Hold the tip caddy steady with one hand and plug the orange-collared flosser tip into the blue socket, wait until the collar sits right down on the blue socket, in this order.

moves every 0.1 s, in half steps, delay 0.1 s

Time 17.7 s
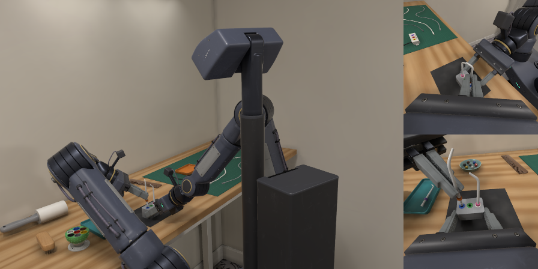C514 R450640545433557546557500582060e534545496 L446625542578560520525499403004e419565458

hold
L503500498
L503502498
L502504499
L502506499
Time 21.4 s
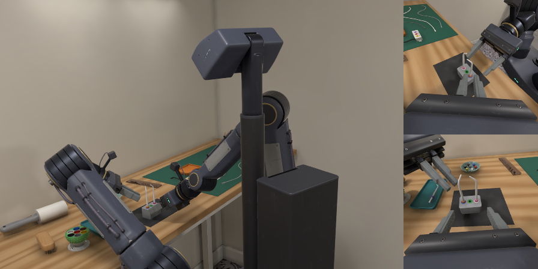C514 R457633540432557546557500582077e544543490 L438624540578560520525499403013e417567458

R537454476 L461454488
R529456478500500500524 L467458491500500500537
R521466485 L476468495
R516476488 L485476495
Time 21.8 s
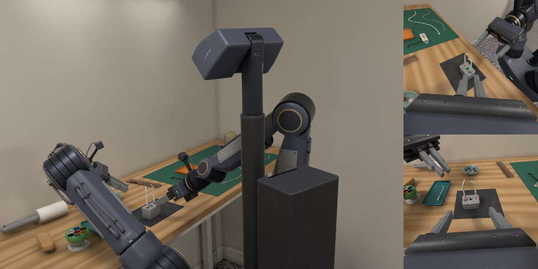C514 R465623535432558546556500583100e558544471 L429614538578560520525499403028e417566457

R509488495 L495488496
hold
hold
hold
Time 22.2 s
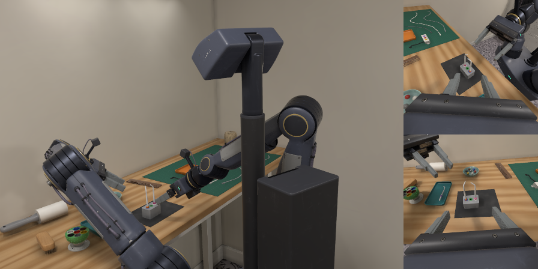C514 R466621534433558546557500582101e558545468 L428612538578560520525499403050e417566456

hold
hold
hold
hold
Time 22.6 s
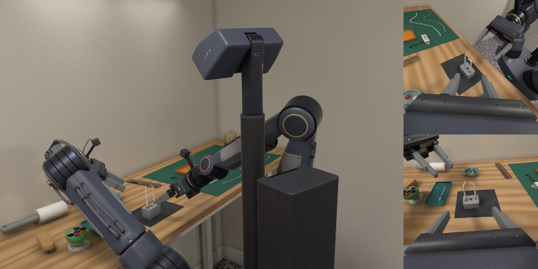C514 R466621534433558546557500582101e558545468 L428612538578560520525499403050e417566456

hold
hold
hold
hold
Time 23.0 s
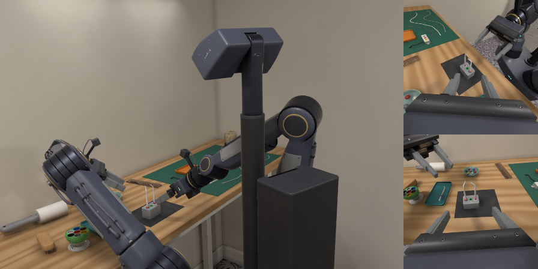C514 R466621534433558546557500582101e558545468 L428612538578560520525499403050e417566456

hold
hold
hold
hold
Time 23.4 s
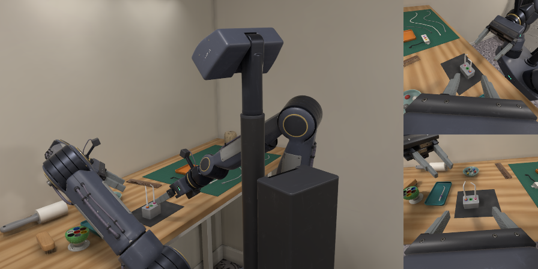C514 R466621534433558546557500582101e558545468 L428612538578560520525499403050e417566456

hold
hold
hold
hold
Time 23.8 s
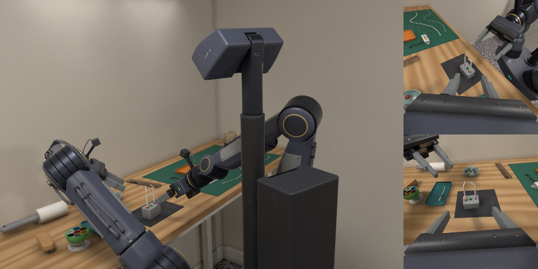C514 R466621534433558546557500582101e558545468 L428612538578560520525499403050e417566456

done
